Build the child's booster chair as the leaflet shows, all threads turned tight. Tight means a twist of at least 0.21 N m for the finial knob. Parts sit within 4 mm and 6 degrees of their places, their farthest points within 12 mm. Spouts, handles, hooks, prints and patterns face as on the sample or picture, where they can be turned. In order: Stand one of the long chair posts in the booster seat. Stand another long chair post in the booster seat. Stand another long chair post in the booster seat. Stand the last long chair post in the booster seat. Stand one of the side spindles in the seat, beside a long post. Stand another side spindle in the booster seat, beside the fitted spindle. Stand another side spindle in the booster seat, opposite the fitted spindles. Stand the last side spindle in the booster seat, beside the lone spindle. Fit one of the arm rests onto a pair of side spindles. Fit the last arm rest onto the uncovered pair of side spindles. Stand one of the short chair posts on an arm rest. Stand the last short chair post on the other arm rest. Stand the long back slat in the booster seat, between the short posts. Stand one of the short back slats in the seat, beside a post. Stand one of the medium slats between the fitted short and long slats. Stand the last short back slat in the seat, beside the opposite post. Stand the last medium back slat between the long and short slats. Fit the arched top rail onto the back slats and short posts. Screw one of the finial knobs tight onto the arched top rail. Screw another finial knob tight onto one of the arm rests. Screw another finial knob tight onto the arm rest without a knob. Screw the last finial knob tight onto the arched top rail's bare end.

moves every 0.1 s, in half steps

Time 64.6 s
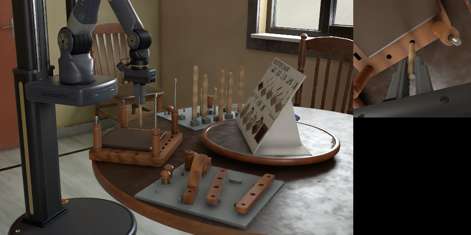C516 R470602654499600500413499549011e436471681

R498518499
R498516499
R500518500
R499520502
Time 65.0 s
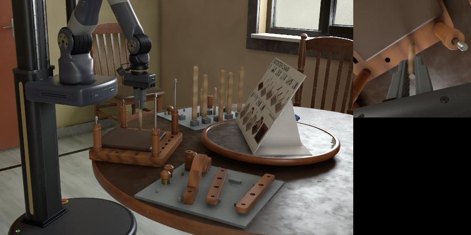C516 R470606654499600500413499549011e439473679

R499522502
R499528502
R500528500
R500518500
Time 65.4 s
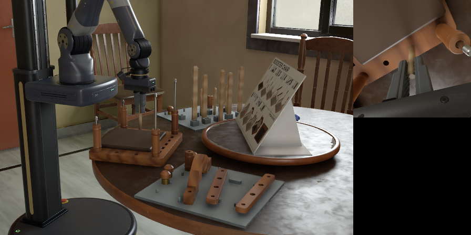C516 R470610654499600500413499549011e441476677

hold
hold
R499506502
R499500502500500500511
hold
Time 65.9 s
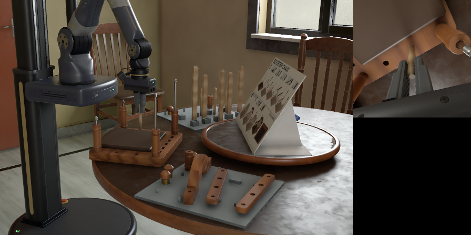C516 R470610654499600500413499549015e441476677

hold
R498498499
hold
hold
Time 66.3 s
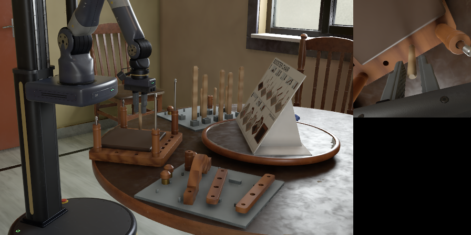C516 R470610654499600500413499549022e441476677

hold
R500484500
R500464500
R501444503
R504432509500502500506
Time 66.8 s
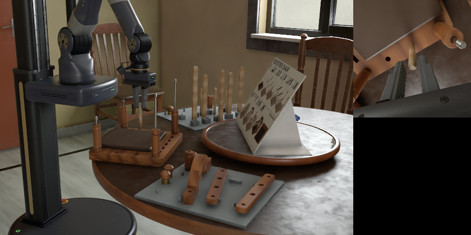C516 R470603654499600500413499549022e437472681

R518424525500506500500
R535424543500508500500
R549434558500510500500
R554450568501514498500
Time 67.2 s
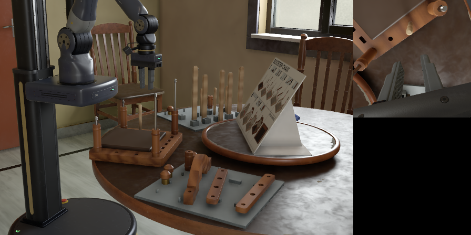C516 R477587662499600499416500554028e430465692

R562462575501516498500
R562468578502516501500
R564474579502516501500
R564474579501516498500
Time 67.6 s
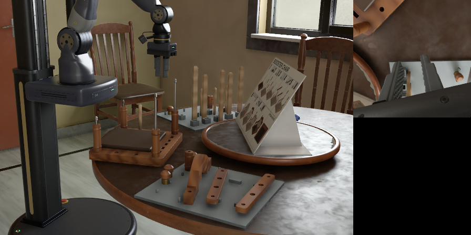C516 R490580679499600499423500564028e432465700

R562474578501516498500
R562472578501516498500
R563474576503516499500
R563474576503516499500
